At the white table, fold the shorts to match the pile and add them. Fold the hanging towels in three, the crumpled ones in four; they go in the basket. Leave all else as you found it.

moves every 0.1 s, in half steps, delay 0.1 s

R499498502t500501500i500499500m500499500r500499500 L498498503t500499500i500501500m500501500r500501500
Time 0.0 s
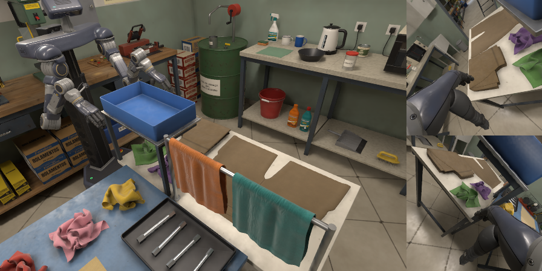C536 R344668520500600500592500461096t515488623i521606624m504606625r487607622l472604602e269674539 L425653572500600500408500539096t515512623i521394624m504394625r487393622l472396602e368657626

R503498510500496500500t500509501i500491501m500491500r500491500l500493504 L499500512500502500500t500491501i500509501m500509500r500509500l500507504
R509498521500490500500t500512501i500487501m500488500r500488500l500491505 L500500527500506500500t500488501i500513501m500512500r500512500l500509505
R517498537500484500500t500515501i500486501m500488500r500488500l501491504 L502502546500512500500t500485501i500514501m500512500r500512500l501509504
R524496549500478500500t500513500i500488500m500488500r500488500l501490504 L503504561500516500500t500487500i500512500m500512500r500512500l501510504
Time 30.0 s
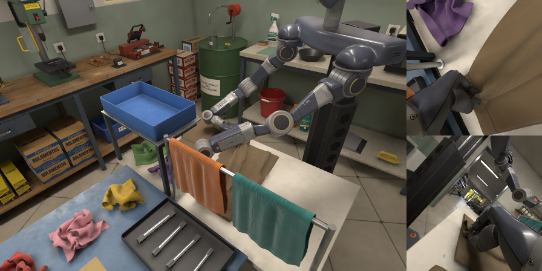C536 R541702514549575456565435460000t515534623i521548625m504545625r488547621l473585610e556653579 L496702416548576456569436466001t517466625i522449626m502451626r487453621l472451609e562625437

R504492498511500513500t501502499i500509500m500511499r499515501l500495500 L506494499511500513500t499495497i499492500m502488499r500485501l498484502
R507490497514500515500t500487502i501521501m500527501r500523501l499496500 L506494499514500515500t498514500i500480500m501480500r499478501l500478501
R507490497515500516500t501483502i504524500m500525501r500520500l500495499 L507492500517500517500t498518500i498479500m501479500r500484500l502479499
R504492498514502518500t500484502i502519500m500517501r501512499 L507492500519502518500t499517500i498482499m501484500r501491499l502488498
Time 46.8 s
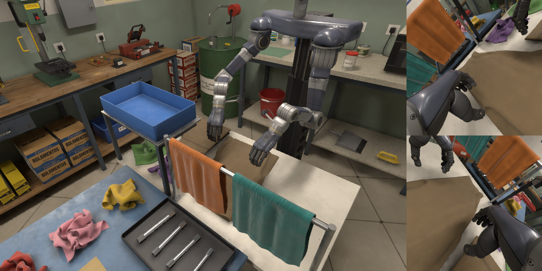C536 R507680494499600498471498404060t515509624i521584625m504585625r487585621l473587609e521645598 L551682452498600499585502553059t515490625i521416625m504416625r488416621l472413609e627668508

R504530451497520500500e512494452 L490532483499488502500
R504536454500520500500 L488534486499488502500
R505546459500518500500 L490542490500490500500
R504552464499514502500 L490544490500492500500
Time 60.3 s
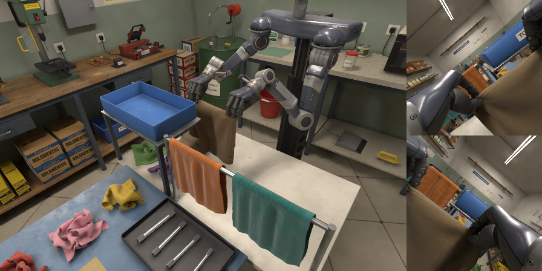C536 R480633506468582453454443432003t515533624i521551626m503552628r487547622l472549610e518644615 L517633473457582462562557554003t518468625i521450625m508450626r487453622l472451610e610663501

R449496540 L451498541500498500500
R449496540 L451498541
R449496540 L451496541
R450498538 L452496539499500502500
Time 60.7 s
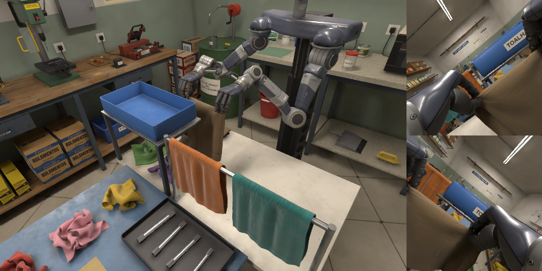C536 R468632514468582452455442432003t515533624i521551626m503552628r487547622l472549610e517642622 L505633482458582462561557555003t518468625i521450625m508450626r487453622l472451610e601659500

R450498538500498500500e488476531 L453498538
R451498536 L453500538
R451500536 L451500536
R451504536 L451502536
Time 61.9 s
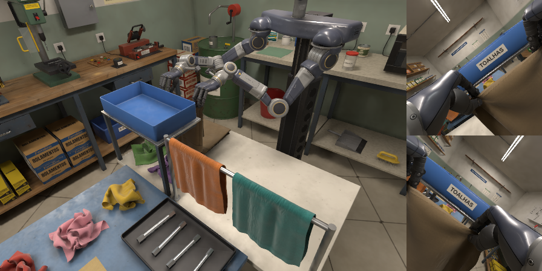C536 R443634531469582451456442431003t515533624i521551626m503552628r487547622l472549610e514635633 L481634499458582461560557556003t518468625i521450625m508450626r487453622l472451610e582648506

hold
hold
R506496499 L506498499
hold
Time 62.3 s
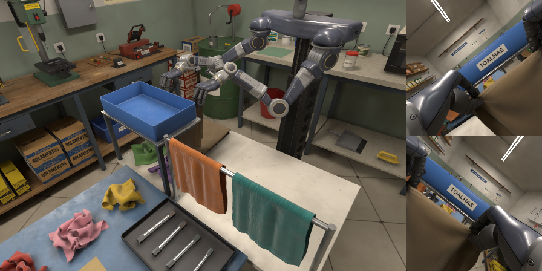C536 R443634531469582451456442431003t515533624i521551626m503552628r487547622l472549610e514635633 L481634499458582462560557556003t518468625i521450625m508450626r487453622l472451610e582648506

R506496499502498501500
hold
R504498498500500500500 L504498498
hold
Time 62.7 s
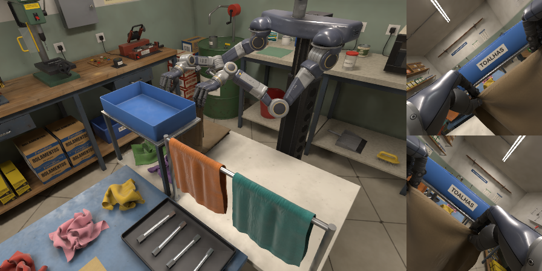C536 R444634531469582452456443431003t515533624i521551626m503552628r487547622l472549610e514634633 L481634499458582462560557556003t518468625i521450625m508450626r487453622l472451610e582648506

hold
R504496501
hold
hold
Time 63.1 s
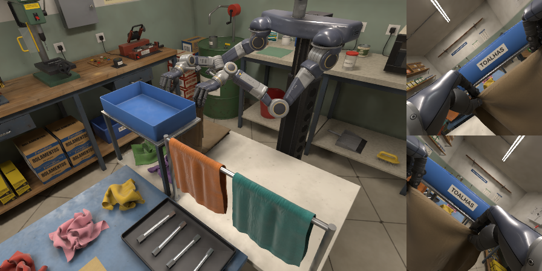C536 R444634531469582452456443431003t515533624i521551626m503552628r487547622l472549610e514635633 L481634499458582462560557556003t518468625i521450625m508450626r487453622l472451610e582648506

hold
hold
hold
hold
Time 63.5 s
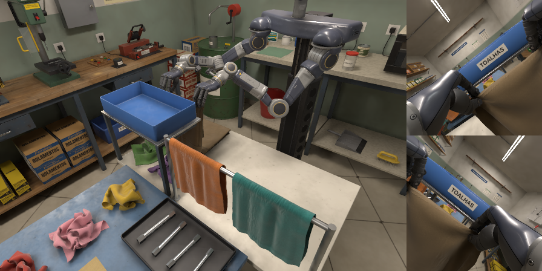C536 R444634531469582452456443431003t515533624i521551626m503552628r487547622l472549610e514635633 L481634499458582462560557556003t518468625i521450625m508450626r487453622l472451610e582648506

hold
hold
hold
hold
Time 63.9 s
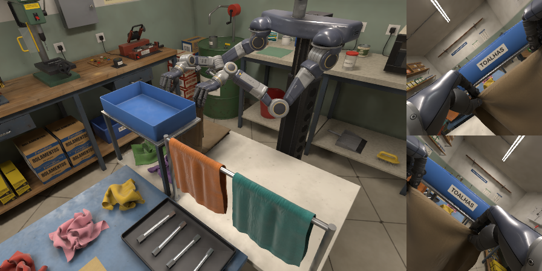C536 R444634531469582452456443431003t515533624i521551626m503552628r487547622l472549610e514635633 L481634499458582462560557556003t518468625i521450625m508450626r487453622l472451610e582648506

hold
R496502492 L499502492
R489508485e489490487 L493508483
R485514479 L488514476
R485520479 L486520475
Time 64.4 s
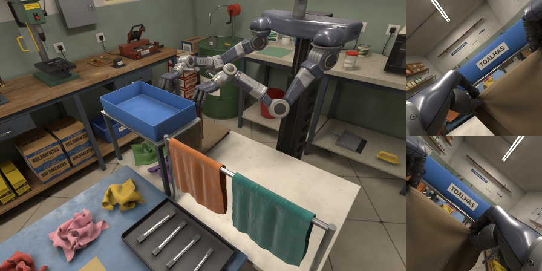C536 R442636529469582452456443431003t515533624i521551626m503552628r487547622l472549610e513634631 L480636497458582461560557556003t518468625i521450625m508450626r487453622l472451610e582648505

R492528487 L493528485
R500532497 L501534496
R506536505 L509538504e514512498
R512540511 L515540511
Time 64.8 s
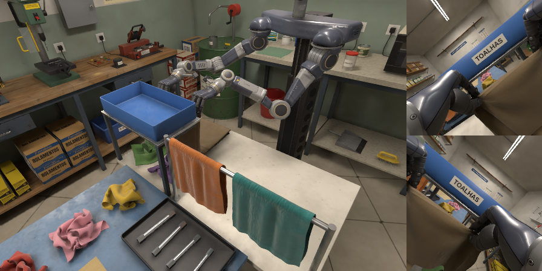C536 R440643527469582452456443431003t515533624i521551626m503552628r487547622l472549610e513635629 L478643494458582462560557556003t518468625i521450625m508450626r487453622l472451610e583649505

R517536517 L517536515
R520532520 L522532518
R524528525 L525528523
R526524529 L527526527
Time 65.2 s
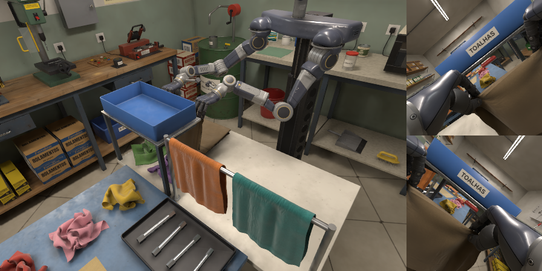C536 R443651530469582452456443431003t515533624i521551626m503552628r487547622l472549610e518641631 L481651498458582462560557556003t518468625i521450626m508450626r487453622l472451610e588653506

R528522530e527518524 L528524530
R528520530 L528522530
R527520532 L528520530
R528520530 L529520528
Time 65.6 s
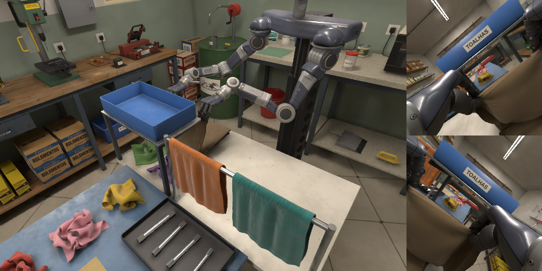C536 R449656537469582451456442431003t515533624i521551626m503552628r487547622l472549610e524646636 L487657504457582461560557555003t518468625i521450626m508450626r487453622l472451610e592657508

R528518530 L529520528
R528518530 L529520528
R528520530 L528520530
R527520532 L528520530
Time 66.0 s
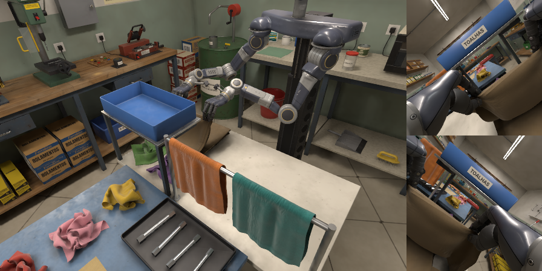C536 R454661543469582451456442431003t515533624i521551626m503552628r487547622l472549610e533651640 L492661511457582461560557556003t518468625i521450626m508450626r487453622l472451610e597660511

R527522532 L527522527
R526524529 L527524527
R524524528e535514510 L527524527
R524526528e535512510 L526526526
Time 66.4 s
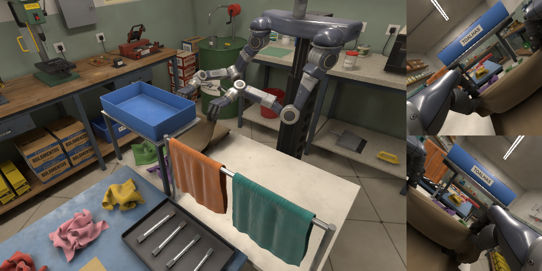C536 R460667550469582451456442431003t515533624i521551626m503552628r487547622l472549610e542656642 L498667517457582461560557555003t518468625i521450626m508450626r487453622l472451610e601662513

R524526528 L526526526
R524526528 L526526526
R524526528 L526528526
R524526528 L526528526
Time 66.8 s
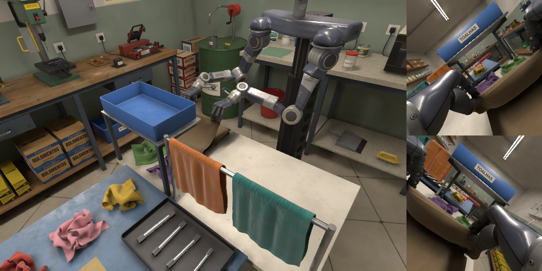C536 R465673556469582451456442431003t515533624i521551626m503552628r487547622l472549610e551660643 L503673523457582461560557556003t518468625i521450626m508450626r487453622l472451610e605664515

R524528528 L524528525
R523530526 L524528525
R523530526 L524530525497500500500
R523530526500500500500 L524530525
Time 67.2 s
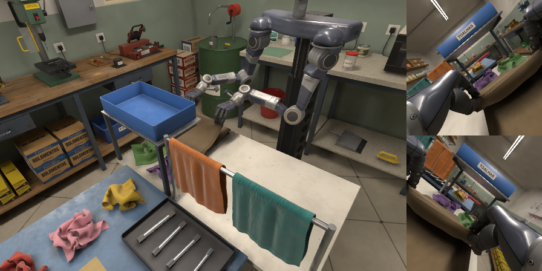C536 R469679561469582451456442431003t515533624i521551626m503552628r487547622l472549610e561663640 L507679529457582461560558555003t518468625i521450626m508450626r487453622l472451610e608666517

R523530526 L522530524
R523532526e535510483 L524530522
R520528524499498502500e532510476 L524528522499500502500
R515520521498498503500e535520421 L520524520
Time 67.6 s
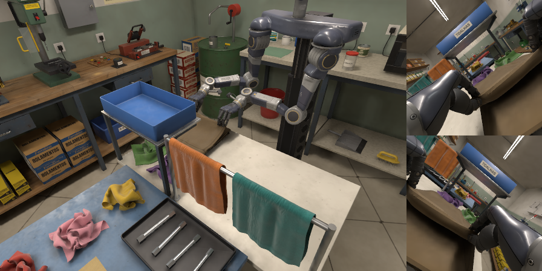C536 R474686567468581451456442431003t515533624i521551626m503552628r487547622l472549610e571666636 L512686534457581461560558555003t518468625i521450626m508450626r487453622l472451610e610667518

R518524523499500502500e538520382 L520524520499500502500
R526532526e532510395 L524528522499498502500
R526532529498500499500 L525528523498498503500
R524528528497500500500 L524526525
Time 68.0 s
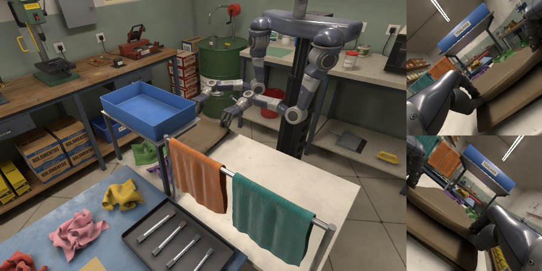C536 R478692571467580450457440433003t515533624i521551626m503552628r487547622l472549610e578669615 L516692539456580459559560554003t518468625i521450626m508450626r487453622l472451610e611667519

R520522524 L521522522499500502500
R517518517499498502500 L517516515499500502500
R513512512 L513512509t503458478
R507506507 L508508506i497525487
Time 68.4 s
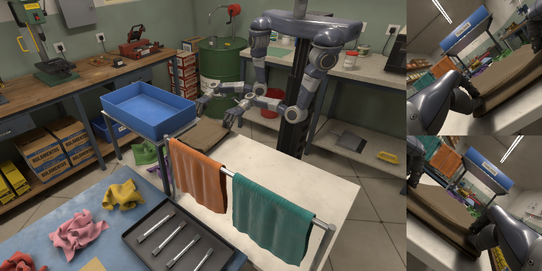C536 R481696575466578447458438434003t515533624i521551626m503552628r487547622l472549610e580669606 L519696543454578458557562554003t518467625i521450626m508450626r487452622l472451610e611667521

hold
hold
hold
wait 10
R502500504502500497500t505539480i497475487m503484490r501500500l500501500e502502511 L503504502t502459479i497524488r500500499
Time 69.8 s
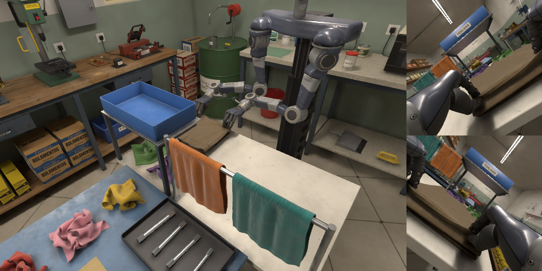C536 R482696575466578447459438434003t515533624i521551626m503552628r487547622l472549610e581669605 L519696543454578458557562554003t519467625i522450626m508450626r487452622l472451610e611667521

R502498504t503526489i498488494m502495495r500508501l498508501e502502511 L503502502502502497500t500472488i498511495m496504497r499493500l499494501
R500498503504500498500t501502498i500510500m501512499r499518501l498520501e501500508 L503500502t497497498i500489501m496487500r499481501l498481501
R500496503t500485500i500521500m501521498r500524501l500526500e501500508 L504498501502500497500t496514500i500476500m498480500r499474500l500474500
R502494501t500480501i501523498r500523500e501500508 L503496500502500497500t497519500i501478498m499477499r500480500l501481499
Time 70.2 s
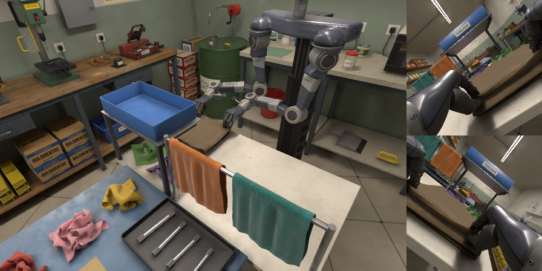C536 R481696576467579448458439433005t515535623i520555626m503556627r487556623l471558611e581669607 L520696543455579459558561554006t518465624i520445627m505445626r486444623l471443611e612667521

R503492500501500498500t499481501i500518498m501514498r501512498l502510499e501500506 L500492500502500497500t498518500i500483498r502489499
R503492500504500498500t500493500i500507499m500506499r501505498l501504499e501500506 L500494500t499514500i500494499m499493499l501495499
R503492500t500499500i500501501m500503500 L503494500502500497500t499511500i500499500
R506488502505500496500t500502500i500498501 L505488504506500495500t500506500m500501500
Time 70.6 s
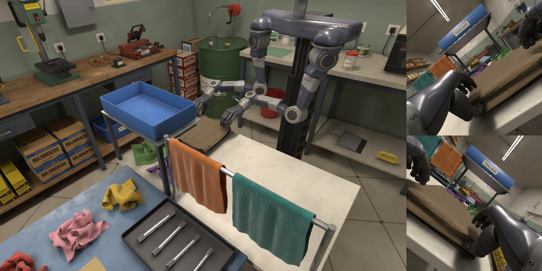C536 R481695576468581450457441432046t515515624i521578624m504576625r487576622l472577610e581669608 L520695543456580460559559554045t515482624i521422625m504423625r488424622l472424610e612667521

R509478504509500494500l500501500 L506478505507500493500t500498500
R507466500512500494500i500499500 L507464500509500491500t501495501
R504454495512500494500 L505454494509500491500
R503446490509500494500 L506446485507500493500
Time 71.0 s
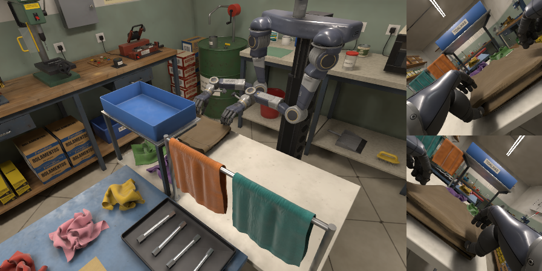C536 R482690577471585455455447429044t515517624i521576625m504577625r488577621l472579609e581669608 L521691544461585464562553557047t515485624i521423625m504424625r488423622l472422609e612667521

R505442484506500495500 L509442477505500494500t500499500
R504444481505500496500 L512446474505500494500
R504448478504500498500 L510450473e501500488
R503452475504502498500 L508452469501502498500
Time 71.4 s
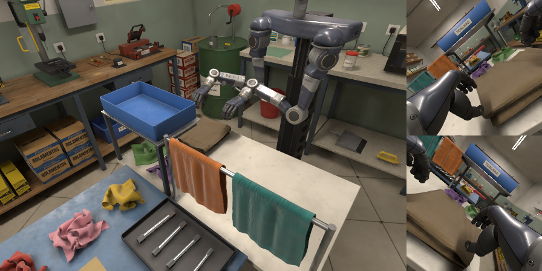C536 R483679574475588460453453426044t515517624i521576625m504577625r488577621l472579609e578670614 L522679540466588468565547560045t515483625i521423625m504424625r488423622l472422609e613667520

R503454475 L506454465502502497500
R504454474501502498500 L507456460502502497500
R504456471501504498500 L506456457503504500500
R502458467503506500500 L506458455501504498500
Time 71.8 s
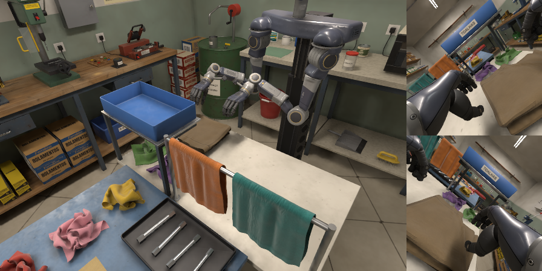C536 R483669569476590463451456425044t515517624i521576625m504577625r488577621l472579609e573669621 L523669532467590470567544560045t515483625i521423625m504424625r488423622l472422609e614667518

R503460465 L505462449501504498500
R503464462500506500500 L503464445500506500500
R502468460500508500500 L502466442500506500500
R505470459500506500500 L503470445500506500500
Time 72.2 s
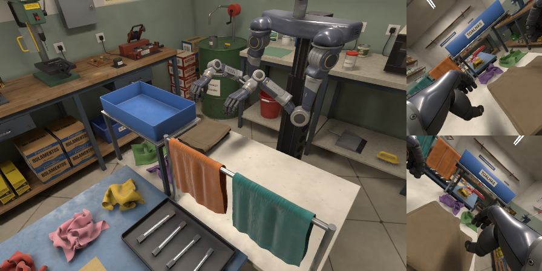C536 R483660561475590465447457427044t515517624i521576625m504577625r488577621l472579609e565668627 L524661522467590473570543557045t515483625i521423625m504424625r488423622l472422609e616668516

R504472464500506500500 L502474447500506500500
R502480470500506500500 L502480457502506501500
R502486477500504500500 L502486467502504501500
L503494482500502500500
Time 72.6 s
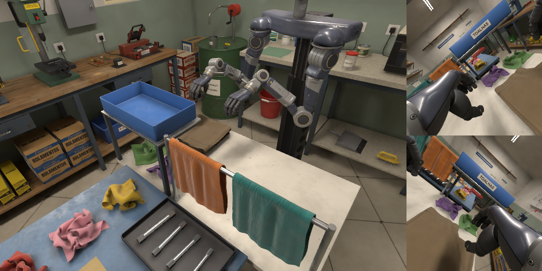C536 R483655553474591467444458429044t515517624i521576625m504577625r488577621l472579609e557666629 L523655510466591475573542554045t515483625i521423625m504424625r488423622l472421609e618668515

R502498497
hold
hold
hold
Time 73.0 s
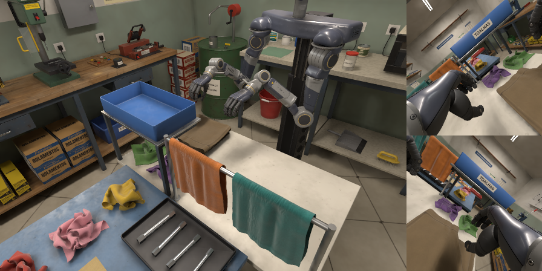C536 R483654551474591467443458429044t515517624i521576625m504577625r488577621l472579609e555666629 L523654508466591475573542553045t515483625i521423625m504424625r488423622l472421609e619668515

hold
R502498501 L500500500
hold
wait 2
R505490489 L503492490500502500500
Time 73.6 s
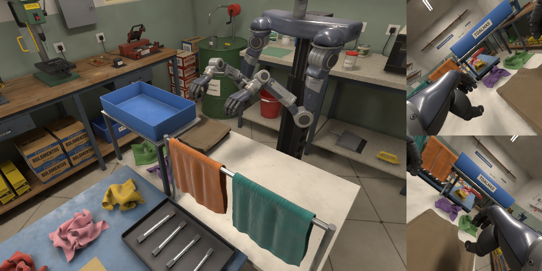C536 R483654551474591467443458429044t515517624i521576625m504577625r488577621l472579609e555666629 L523654508466591475573542554045t515483625i521423625m504424625r488423622l472421609e618668515

R509482474503502500500 L502482477501504498500
R515472459504502498500 L500472466502506497500
R516464450504502498500 L500464456502508497500
R518460444502502497500 L501460451502510497500
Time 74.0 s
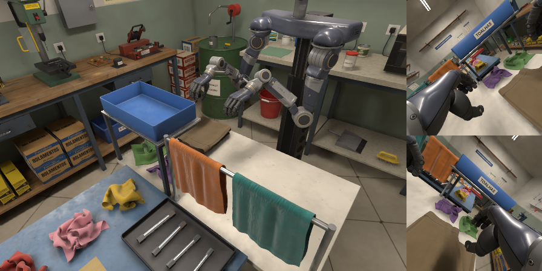C536 R484651546474591469442459429044t515517624i521576625m504577625r488577621l472579609e549663629 L523651504467591477575541552045t515483625i521423625m504424625r488423622l472421609e616667513

R519458440502502497500 L502456447504510495500
R520456438505502496500 L500456446504508495500
R520454438505504496500 L500456446501508496500
R522456439504504498500 L500456446501510496500
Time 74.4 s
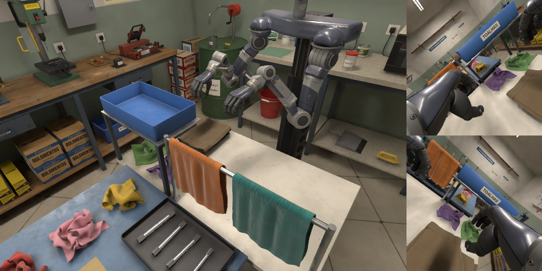C536 R488642534476593472440463429044t515517624i521576625m504577625r488577621l472579609e532656623 L522642493468593481580537547045t515483625i521423625m504424625r488423622l472421609e609664506

R522456439502502497500 L502456447504510495500
R519458442502502497500 L502458450504510495500
R519462447504502498500 L501462454502508497500
R515470459 L500470463502506497500
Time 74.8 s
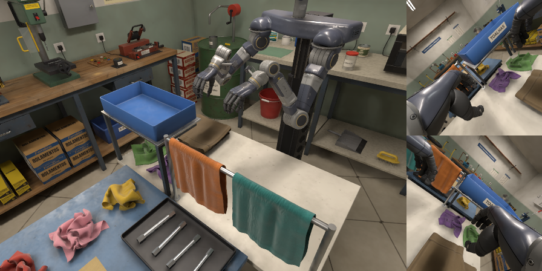C536 R491633520478594475437467429044t515517624i521576625m504577625r488577621l472579609e519646610 L522633481471594485585533541045t515483625i521423625m504424625r488423622l472421609e602658497

R511478471501500498500e480470470 L502476474501504498500
R507488487 L501486488500502500500
R504494498
hold
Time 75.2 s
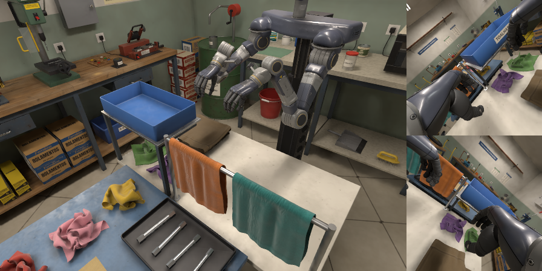C536 R494628513479595477437469429044t515517624i521576625m504577625r488577621l472579609e514639602 L522628475472595487587531539045t515483625i521423625m504424625r488423622l472421609e598654492

hold
hold
hold
R500500503
hold
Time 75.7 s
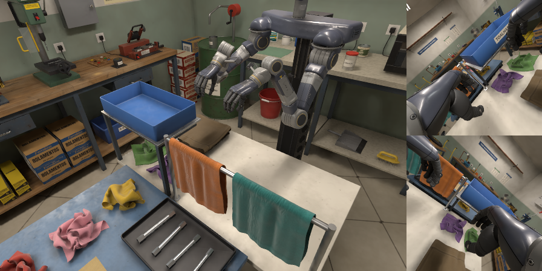C536 R494628513479595477437469429044t515517624i521576625m504577625r488577621l472579609e514639602 L522628475472595487587531539045t515483625i521423625m504424625r488423622l472421609e598654492

hold
hold
R502496501 L503494500e505492494
R502484501e501484498 L503484500e505482494
R502468501e501468498 L502468501e501468498
